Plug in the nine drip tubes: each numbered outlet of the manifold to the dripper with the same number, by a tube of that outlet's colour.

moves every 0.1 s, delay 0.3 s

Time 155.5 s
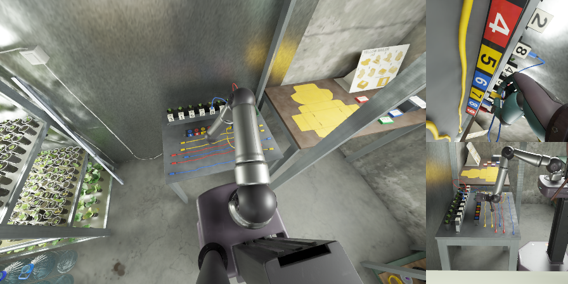C557 R528697419589530534464503593000t518538605i518559607m507545563r490543556l478542551e523596360 E488558

R501507498
R501506498
R500505497
hold
Rt505525482i507474479
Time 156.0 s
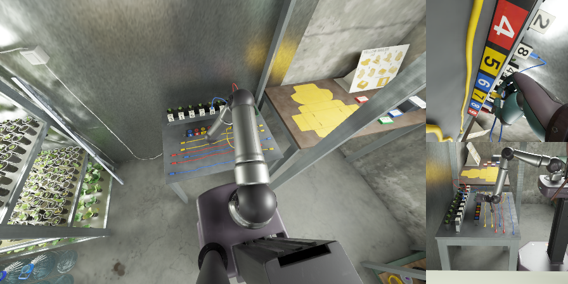C557 R528698420589530534464503593000t517538605i518559607m507545563r490543556l478542551e523598360 E488558

hold
hold
hold
hold
R502502496504499507500
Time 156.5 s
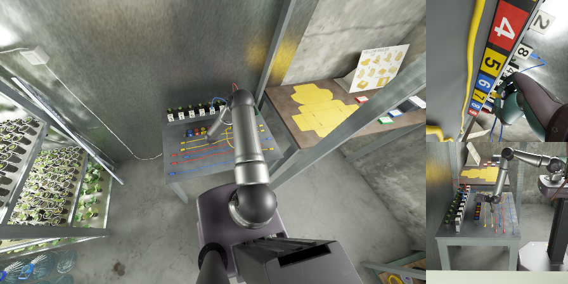C557 R528699420589530534464503593000t516538605i518559607m507545563r490543556l478542551e523598360 E488558

R502501494508499513500
R502501494508499514500
hold
R501503496
R501505497
R501508496e503510502
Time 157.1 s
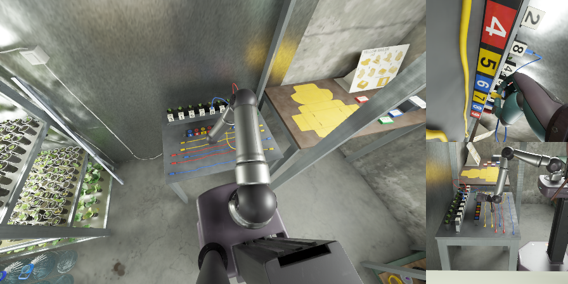C557 R528699419585537537463492593000t516538605i518559607m507545563r490543556l478542551e525597360 E488558

R501510495
R501512495
R501514494
R502516494i507473480
R502517493
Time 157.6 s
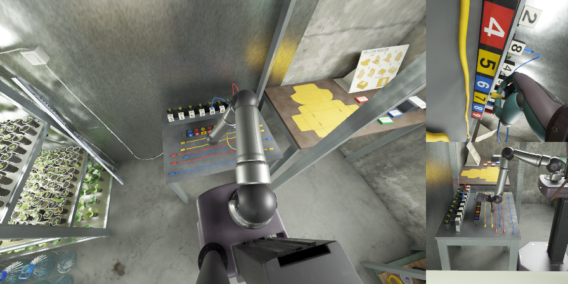C557 R528700419585538538464489592000t515539605i518560607m507545563r490543556l478542551e527598361 E488558

R502516493
hold
hold
hold
R501504498t507517488i505477486
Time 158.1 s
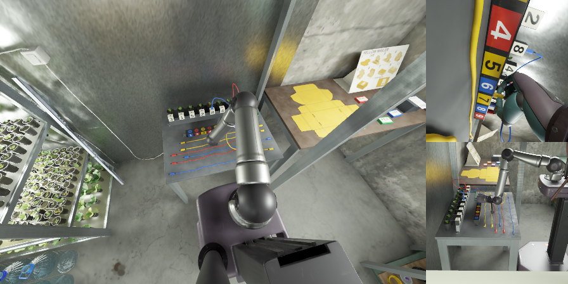C557 R528702419584538538464488592000t513540604i518561608m507545563r490543556l478542551e527601361 E488558

R500498501t503506497i502491497
R500497502t500499500i500501500
R499497500t500497500i500503500
R491493495t500496500i499505500
R480487490t502490502i499506500m500499505r500498503l500498504
R466478482501500501500t504490502i499503500m500498507r500499503l500499503
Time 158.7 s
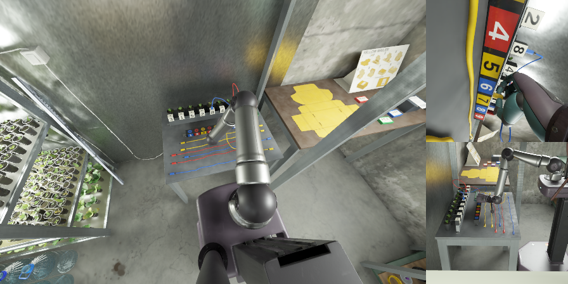C557 R527701419584539537464490593000t512538604i518562608m507545563r490543556l478542551e527600361 E488558

R457470476502501503500t504494502i500500499m500498508r500498507l501498506e483481495
R459460470503502506500i500498500m500500506r500500504l500500503e490473493
R468452468504502509500m500501504r500500504l500500503
R495449467505503511500t501500500m500501503r500500502l500500502
R521452469505503513500r500500502
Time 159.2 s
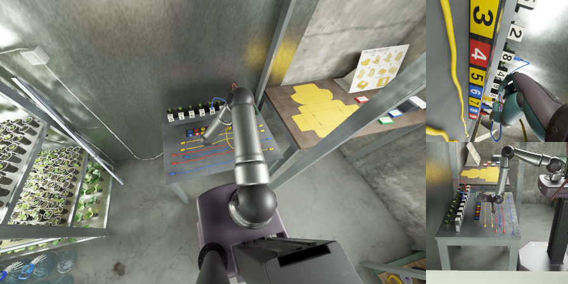C557 R517694414584539538464488592011t516528606i517567608m507542570r490541561l478540556e522595360 E488558

R545461471505503514500
R559470472504503514500r500499501l500500501e551459479
R566479473501503513500r500499501e554464476
R568485473499503512500l501499501e555466472
R569489473496503511500r500500501e553467467
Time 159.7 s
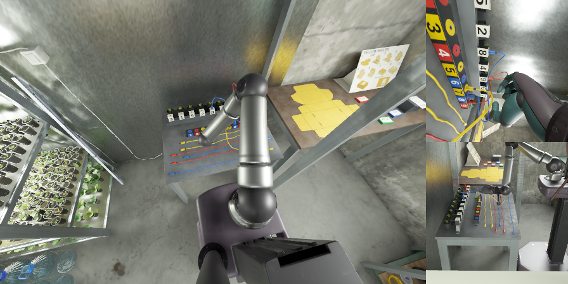C557 R519676402578550538470477592011t517528607i517566608m507543574r490541565l478540558e528578354 E488558

R569493473495503511500e550469463
R569496472494503510500e548471460
R569499473494503510500e545473458
R569501473491503510500e540474454
R569504474489503510500e535475453
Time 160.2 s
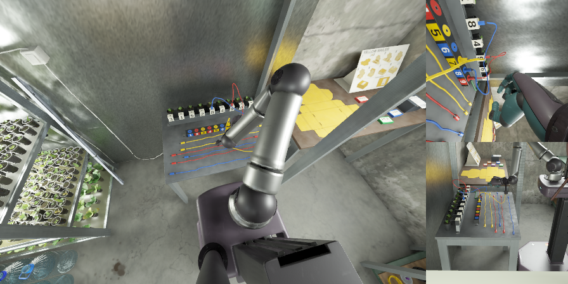C557 R545672391570563534478475594011t517528607i517566608m507543574r490540566l479539559e549564342 E488558

R568508474486504510500e530478454
R567513474485504509500e528485459
R564520475485504508500
R560527476486503508500
R550533480490503506500
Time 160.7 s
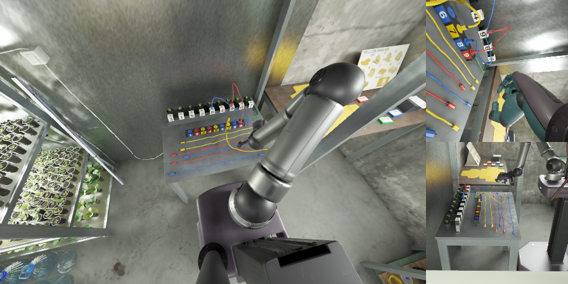C557 R571674380561576521485485598011t517528607i517566608m507543574r490540566l479539559e565553324 E488558

R539535485493502504500
R525531490
R514524494
R506516496
R502510498
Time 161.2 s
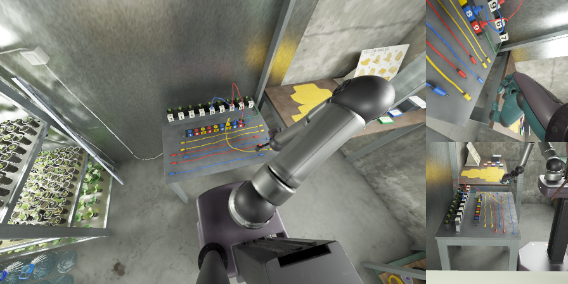C557 R592686371554584506489499599011t517528607i517566608m507543574r490540566l479539559e576555316 E488558

R500506499
R500504499
hold
R500501499
hold
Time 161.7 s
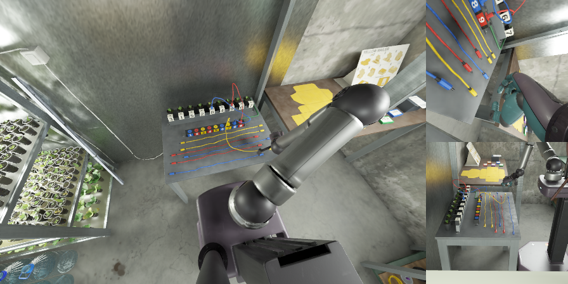C557 R595692369554584506490500599011t517528607i517566608m507543574r490540566l479539559e581561317 E488558

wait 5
R498499499
hold
hold
hold
hold
